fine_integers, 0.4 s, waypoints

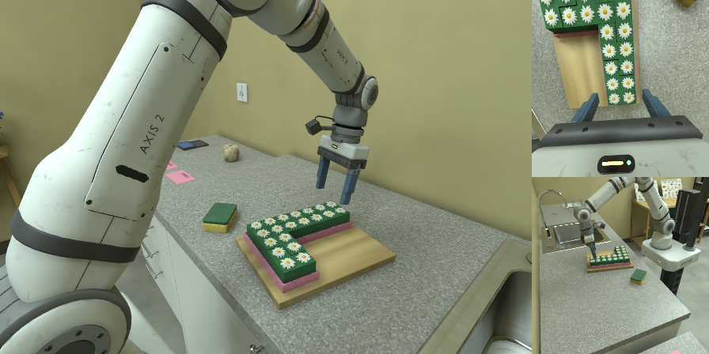R 593 -11 109, -16 7 -98, 37 93 0, 79. Camera 55 -289 401, 68 61 -40, 67 -75 -1
59326,-1122,10925,-5627,-29166,-544,7926

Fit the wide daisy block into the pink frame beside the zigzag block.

56469,-1063,17933,-5628,-29153,-542,10992
